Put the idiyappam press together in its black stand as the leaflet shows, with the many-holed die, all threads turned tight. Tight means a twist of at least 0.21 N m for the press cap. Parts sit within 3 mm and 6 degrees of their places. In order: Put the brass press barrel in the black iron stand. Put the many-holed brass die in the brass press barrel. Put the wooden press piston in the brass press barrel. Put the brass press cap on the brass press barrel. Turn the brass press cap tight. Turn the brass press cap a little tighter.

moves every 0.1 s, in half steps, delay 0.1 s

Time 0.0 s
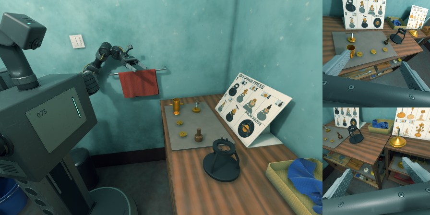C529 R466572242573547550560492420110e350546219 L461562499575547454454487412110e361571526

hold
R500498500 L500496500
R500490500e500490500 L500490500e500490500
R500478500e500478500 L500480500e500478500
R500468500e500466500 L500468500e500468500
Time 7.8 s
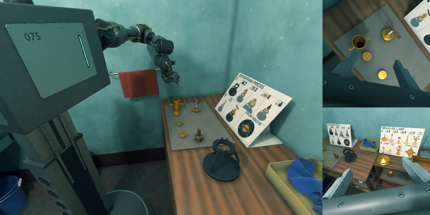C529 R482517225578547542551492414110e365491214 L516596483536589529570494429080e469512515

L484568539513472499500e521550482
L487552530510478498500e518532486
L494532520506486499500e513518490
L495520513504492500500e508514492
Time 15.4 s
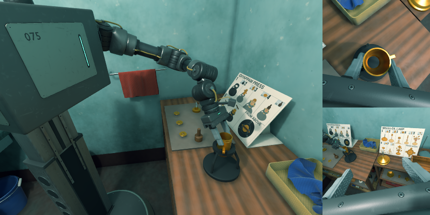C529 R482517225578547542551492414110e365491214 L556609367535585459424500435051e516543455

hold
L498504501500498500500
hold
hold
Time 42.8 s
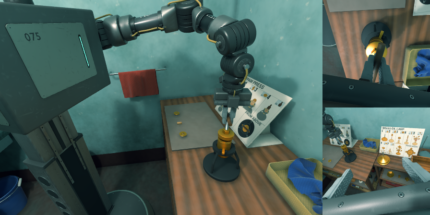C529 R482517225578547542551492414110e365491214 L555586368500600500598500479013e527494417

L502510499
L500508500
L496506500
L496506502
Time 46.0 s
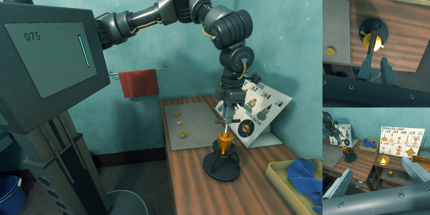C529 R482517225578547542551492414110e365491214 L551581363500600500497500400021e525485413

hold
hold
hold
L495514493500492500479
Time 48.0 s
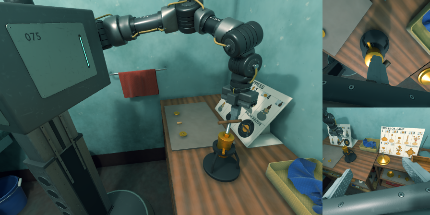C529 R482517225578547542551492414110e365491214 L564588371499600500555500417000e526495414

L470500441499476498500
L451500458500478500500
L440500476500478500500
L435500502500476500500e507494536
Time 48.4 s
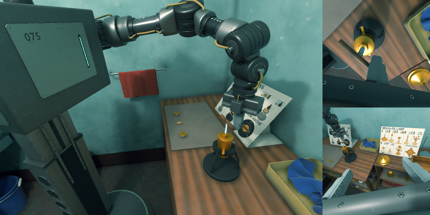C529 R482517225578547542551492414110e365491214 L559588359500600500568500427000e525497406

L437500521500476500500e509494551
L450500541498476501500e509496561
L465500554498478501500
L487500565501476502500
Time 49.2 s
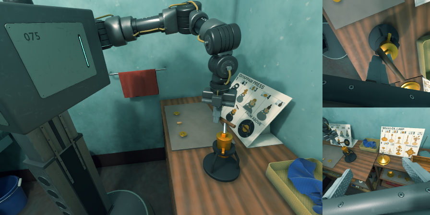C529 R482517225578547542551492414110e365491214 L547588375500600500589500454000e528496428

L565502504502478499500
L560500478502478499500
L550500459500476500500
L532498443499476498500
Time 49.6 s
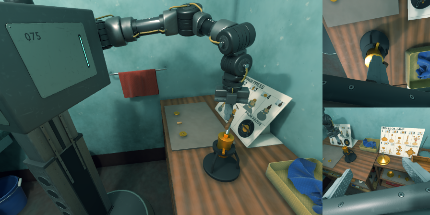C529 R482517225578547542551492414110e365491214 L560588377499600500595501469000e528498423

L514498437499476498500
L490498437499478498500e486502438
L470498441499478498500e491488460
L450500456500478500500
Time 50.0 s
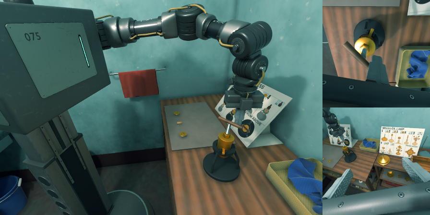C529 R482517225578547542551492414110e365491214 L563588365500600500599500486000e526500409

L441500475500476500500e501488506
L437502501500476500500e505486531
L437500521500476500500e508490549
L448500542500476500500e509494561
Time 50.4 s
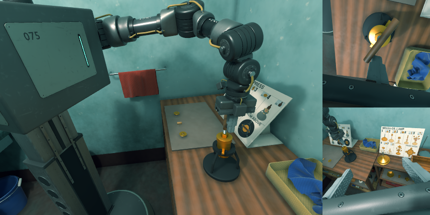C529 R482517224578547542551492414110e365491214 L552588358500600500600500503000e526497409

L465498554498476501500e506482565
L487498565498476501500e504482564
L507500567501478502500
L530500559501478502500
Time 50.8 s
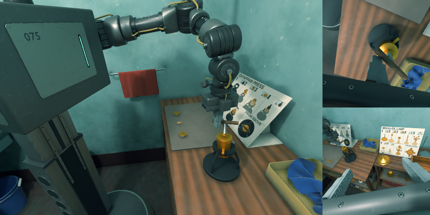C529 R482517224578547542551492414110e365491214 L545588368501600499598499520000e527495422

L548500547501476502500
L560502524500476500500
L564502503500476500500
L558500479500478500500
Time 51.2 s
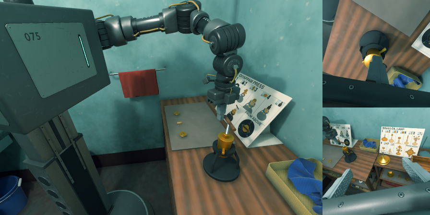C529 R482517225578547542551492414110e365491214 L553588378500600500593500536000e527496428

L551500463502476499500
L534500444502476499500
L518498440499476498500
L507490460499478498500
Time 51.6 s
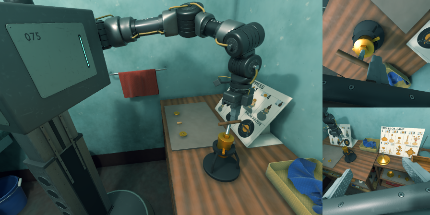C529 R482517225578547542551492414110e365491214 L564589371499600500586500552000e527499415

L501480487499478498500
L494466501500476500500e499470507
L481462506500476500500e499458518
L464472507500476500500e502468534
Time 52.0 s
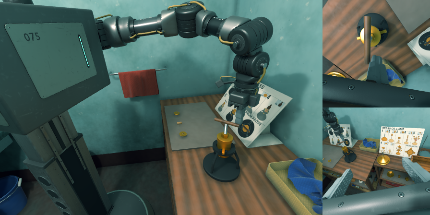C529 R482517224578547542551492414110e365491214 L564585366500600500576500565000e526497411

L452486510500478500500e503478538
L459498511500478500500e502484530
L473502507500478500500e501490517
L488504503500486500500
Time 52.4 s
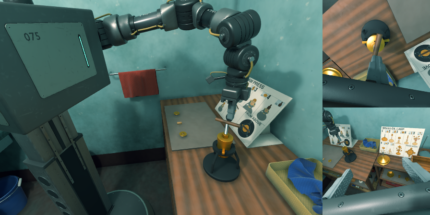C529 R482517225578547542551492414110e365491214 L556581368500600500564500577000e526491417

L496502502
hold
hold
hold
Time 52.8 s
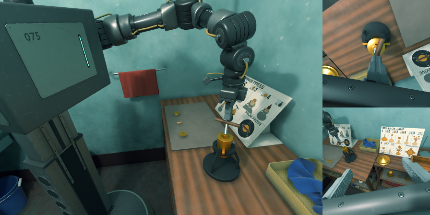C529 R482517225578547542551492414110e365491214 L554582368501600500559500581000e526491418

hold
L500498500500500500525
hold
hold
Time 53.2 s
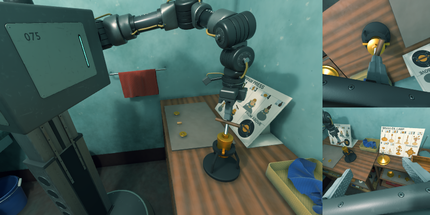C529 R482517225578547542551492414110e365491214 L554582368500600500559500581000e526491418

hold
hold
hold
hold
L500506500500504500500
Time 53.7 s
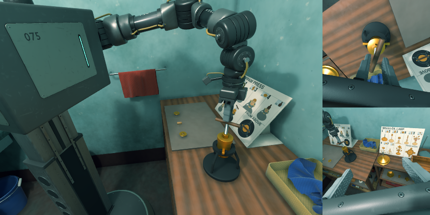C529 R482517225578547542551492414110e365491214 L554581368500600500559500581025e526491418

L500514500501510502500
L500528500501512502500
L500538500500510500500
L500538500
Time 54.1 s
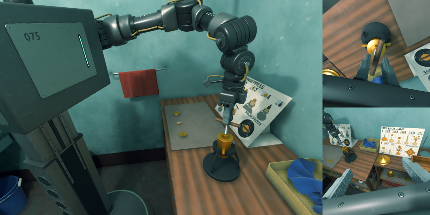C529 R482517225578547542551492414110e365491214 L555585368500600501564500577025e527493417

L500530500
L500516500
hold
hold
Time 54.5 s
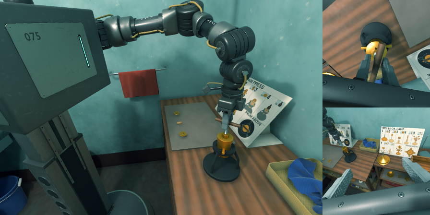C529 R482517225578547542551492414110e365491214 L555591368500600501565500576025e527497417

L500500500498544501494
L500500500498586501500
L501500502500606500500e496474491
L498500501500604500494
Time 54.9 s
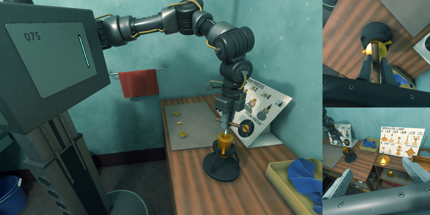C529 R482517225578547542551492414110e365491214 L555591368500600500589500546020e527496417

L498498501500606500500
L500498500500606500495
L500498500499608498500e499494498
L500498500499602498500
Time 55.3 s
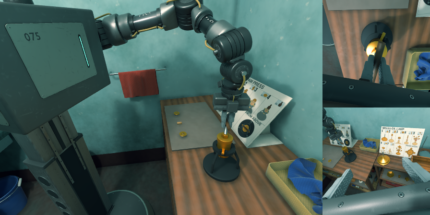C529 R482517225578547542551492414110e365491214 L555591368499600500596501472013e526491414

L500498500500564500500
L498498501500528500494
L497498499
hold
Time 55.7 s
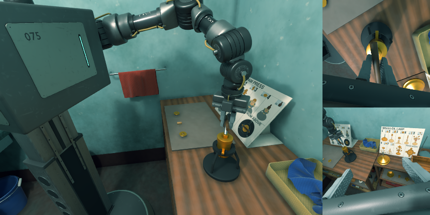C529 R482517225578547542551492414110e365491214 L555591368500600500580500441020e526490414

hold
L497498499500506500504
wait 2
L497498499500506500525
hold
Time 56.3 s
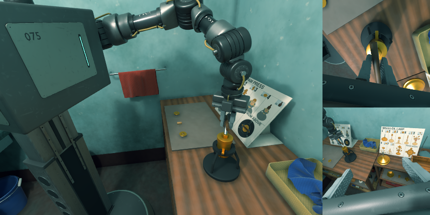C529 R482517225578547542551492414110e365491214 L555591368500600500580500440027e526490414

L501500502
hold
L501496502
L500488500
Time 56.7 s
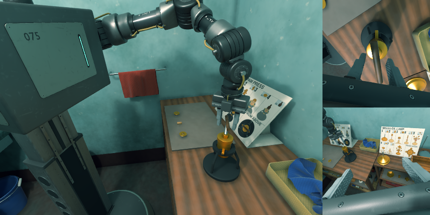C529 R482517225578547542551492414110e365491214 L554591368500600500579500438045e526490414

L500474500
L500460500
L498452501498506494500
L498452501493516483500
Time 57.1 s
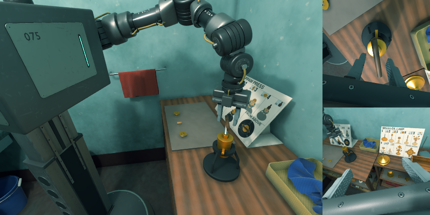C529 R482517225578547542551492414110e365491214 L554585368501600500578500438045e525487415

L493458505488526472500
L487458510487530464500
L478458514488532462500
L470462515490534461500
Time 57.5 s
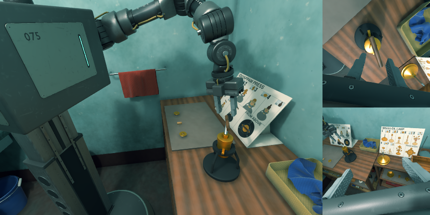C529 R482517225578547542551492414110e365491214 L553576369520597491563479425045e524479426

L467470514492532462500
L469476514496528465500
L473482514497522468500
L477490512498518475500
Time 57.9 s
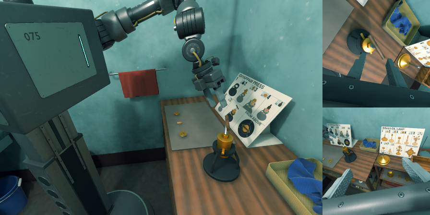C529 R482517225578547542551492414110e365491214 L546569372542588479538462416045e522473436

L482494510499512483500
L490496507501508487500e502508506
L494498502e503512503
Le502506499
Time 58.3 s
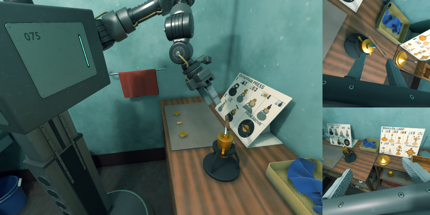C529 R482517225578547542551492414110e365491214 L543568374551582475525457413045e522473439

L500500500500500500500
L500500500
hold
hold
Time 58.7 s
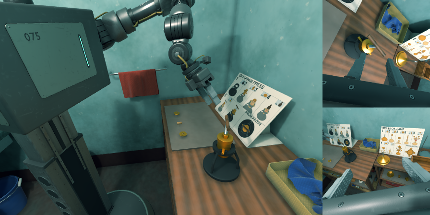C529 R482517225578547542551492414110e365491214 L543568374551582475525457413045e522474439

hold
hold
hold
hold
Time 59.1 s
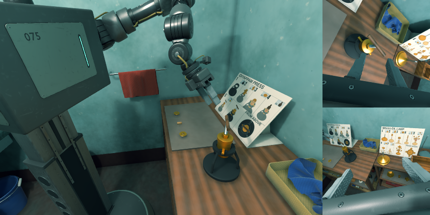C529 R482517225578547542551492414110e365491214 L543568374551582475525457413045e522474439

hold
hold
hold
hold
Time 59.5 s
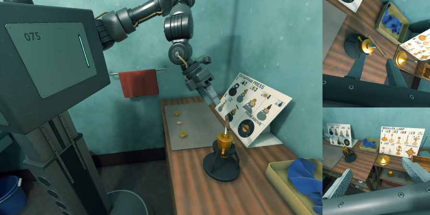C529 R482517225578547542551492414110e365491214 L543568374551582475525457413045e522474439

done
